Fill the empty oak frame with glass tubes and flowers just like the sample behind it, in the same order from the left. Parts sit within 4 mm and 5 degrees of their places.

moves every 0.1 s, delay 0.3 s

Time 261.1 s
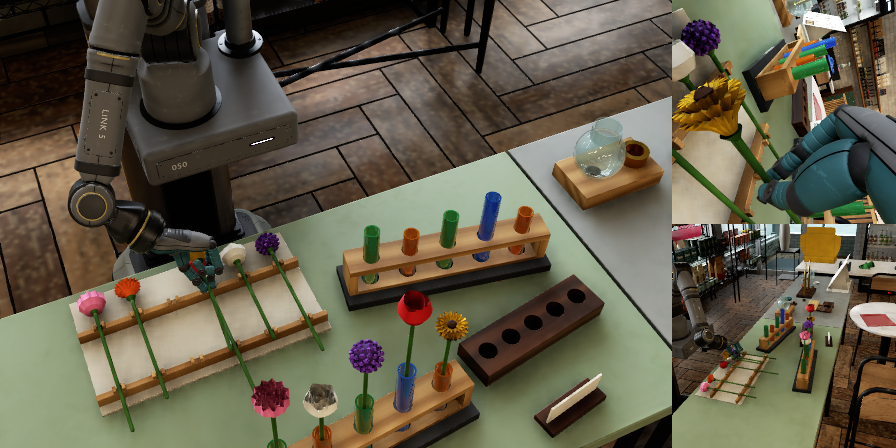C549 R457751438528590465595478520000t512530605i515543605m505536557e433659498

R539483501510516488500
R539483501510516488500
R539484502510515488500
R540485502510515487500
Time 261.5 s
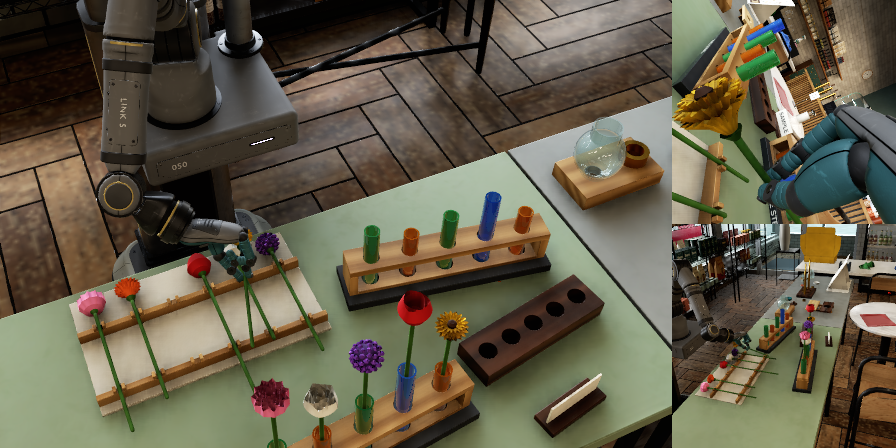C549 R471744438536589470592462499000t512530605i514543605m505536557e435656502

R544484503510515487500
R549484504510516487500
R553484505510516488500
R555485506510515488500
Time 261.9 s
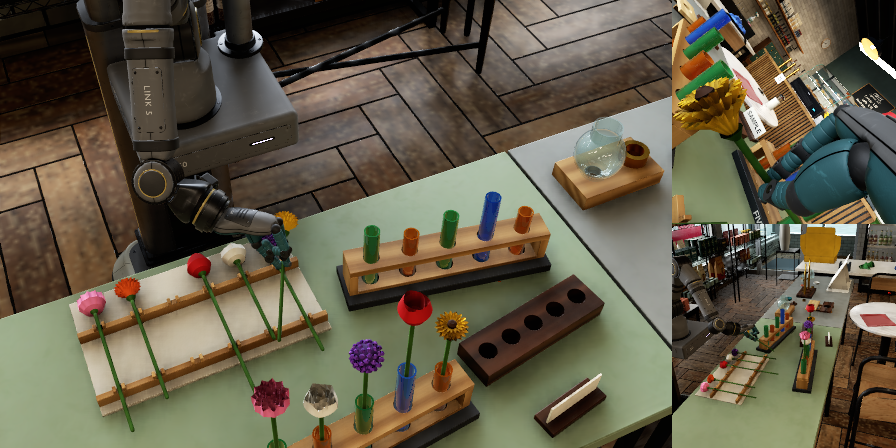C549 R485739438544586474583450476000t512530605i514543606m505536557e438654506

R556487507510515487500
R557488507510515487500
R557491508510516487500
R557492509510516487500
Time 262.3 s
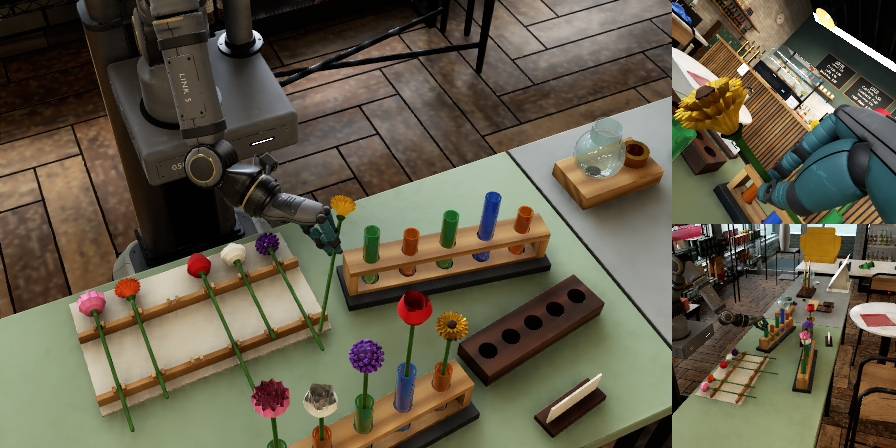C549 R505733440552582475568443454000t512530605i514543606m505536557e442652510

R557493511510516487500
R556493512510516488500
R556491514510516488500
R554489516510516488500
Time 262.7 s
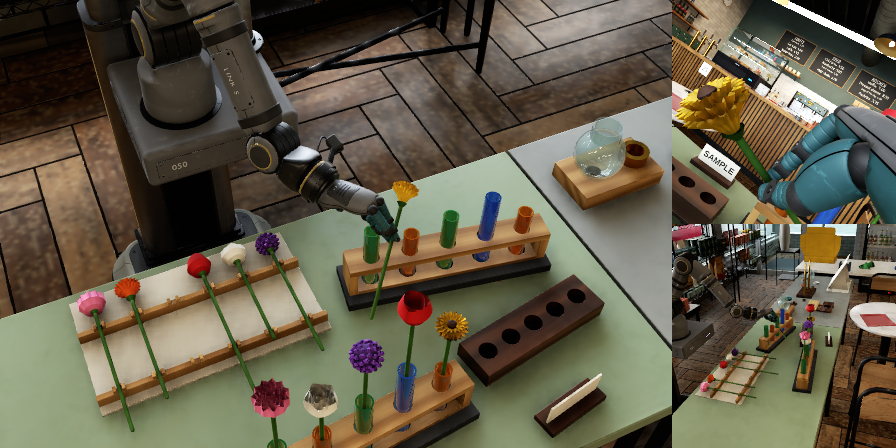C549 R526730443560576475548441435000t512530605i514544606m505536557e448653511

R551487518510516487500
R547486519510516487500
R537487517510516487500
R528489514510516487500
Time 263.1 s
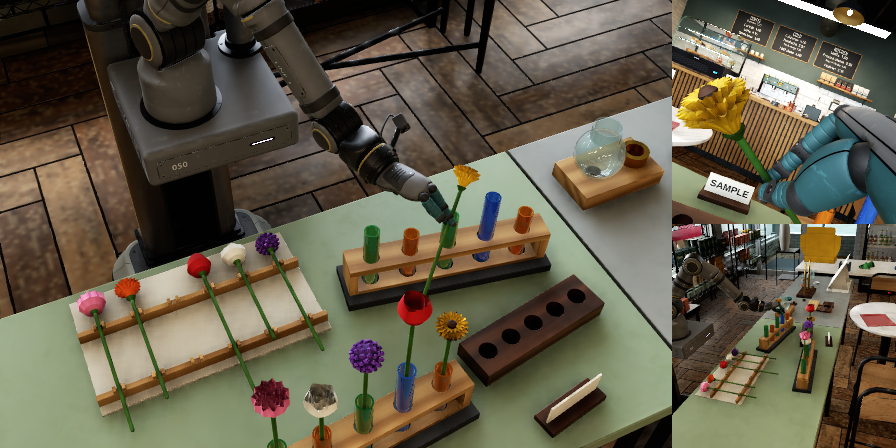C549 R549726449566569471523445420000t512530605i514544606m505536557e461657513

R521489512510516487500
R519489512510516488500
R518489513510516488500
R518489513511516488500
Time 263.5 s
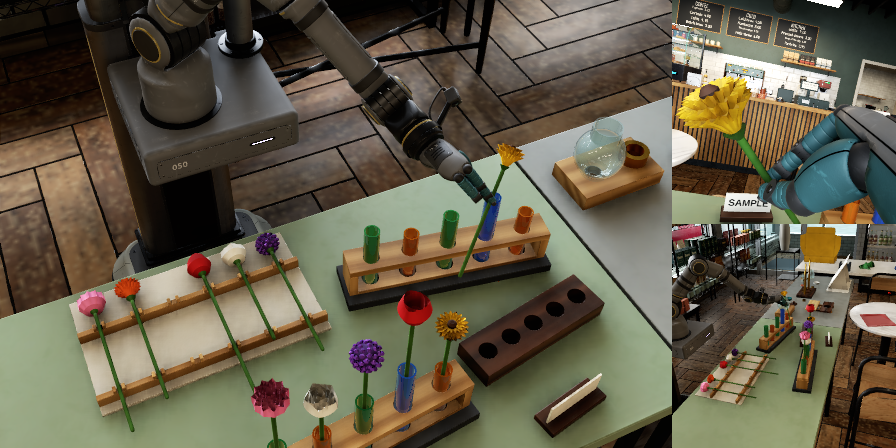C549 R561721455571562466498454411000t512530605i514544606m505536557e468660517

R518488514511516487500
R517487514510516487500
R516487515510515487500
R515486515510515488500
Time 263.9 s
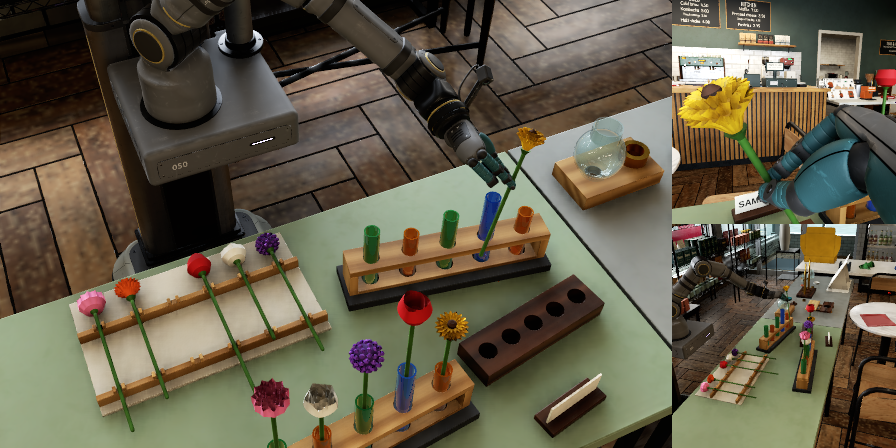C549 R567718459572557460477466409000t512530605i514544606m505536557e472662518

R514486515510515488500
R513487515509515488500
R511490513508513490500
R509494511506510492500
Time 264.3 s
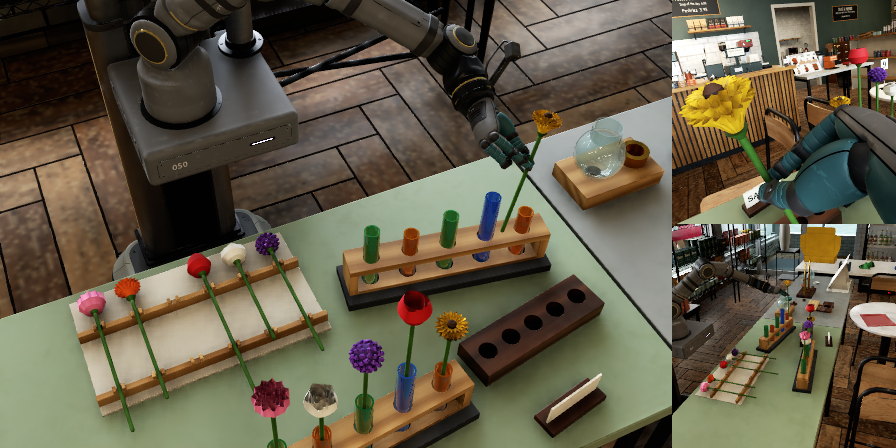C549 R573713464572551453456482412000t512530605i514544606m505536557e477666520

R506502507504506495500
R504508504
R502508502
hold
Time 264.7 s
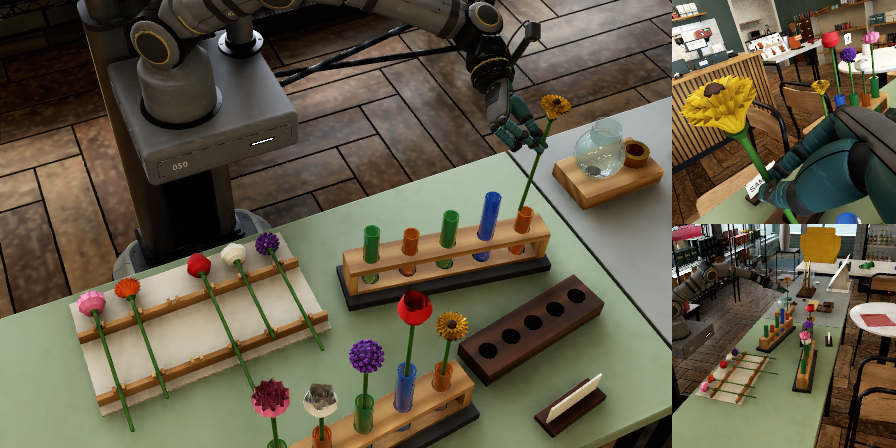C549 R577710469570547447441496419000t512530605i514544606m505536557e482671522

hold
hold
hold
hold
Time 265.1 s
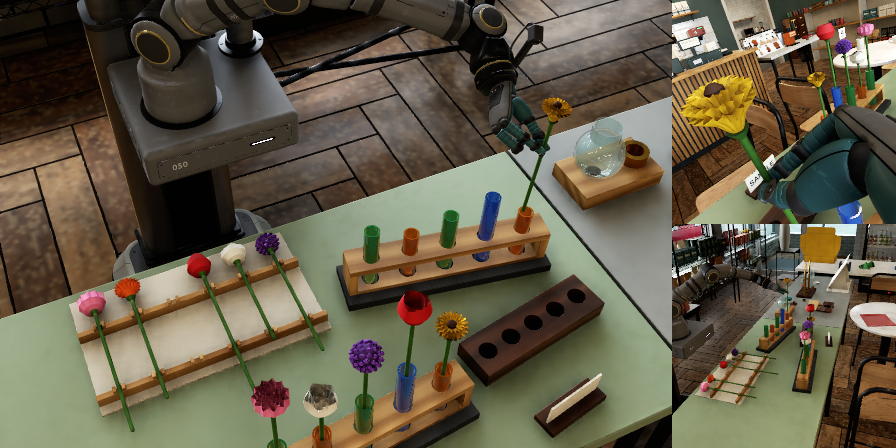C549 R578712470570547446440498420000t512530605i514544606m505536557e484674522

R498499499
hold
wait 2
R500502499503500498500
R500504499505500497500
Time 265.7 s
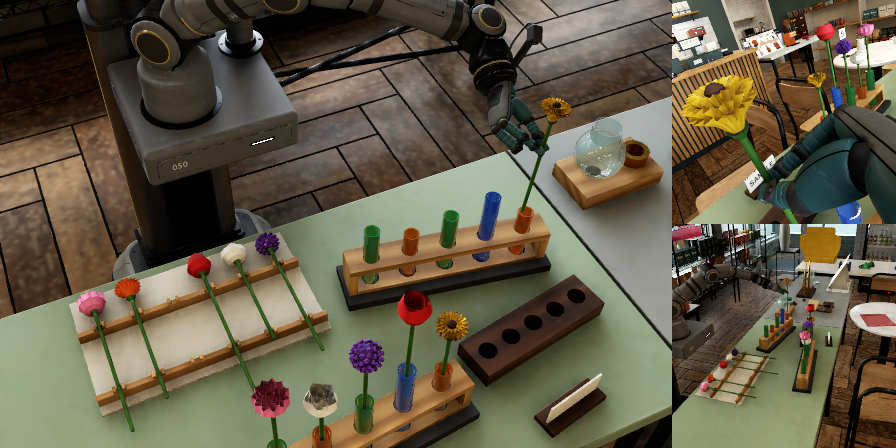C549 R578712469570547446440498420000t512530605i514544606m505536557e484674522

R500505499507500495500
R500505500506500495500
R500505499504500497500
R500505499
